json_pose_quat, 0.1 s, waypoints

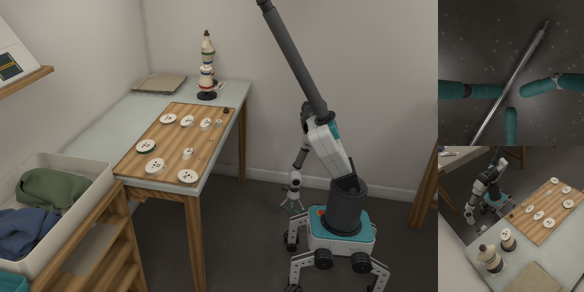R 198 -442 12, 0 0 -100, -90 -44 0, 24, tips 0 -18 167, 16 9 168, -16 9 167. Base. Camera 385 1278 1652, 14 -83 -55, -99 -15 -3
{"arm": {"position": [0.198, -0.442, 0.012], "rotation": [0.001, -0.848, 0.530, 0.002], "gripper": 0.024, "thumb": [0.000, -0.018, 0.167], "index": [0.016, 0.009, 0.168], "middle": [-0.016, 0.009, 0.167]}, "base": [0.000, 0.000, 0.000]}

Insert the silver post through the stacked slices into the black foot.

{"arm": {"position": [0.198, -0.442, -0.003], "rotation": [0.000, -0.847, 0.532, 0.000], "gripper": 0.023, "thumb": [0.000, -0.017, 0.167], "index": [0.016, 0.009, 0.167]}}
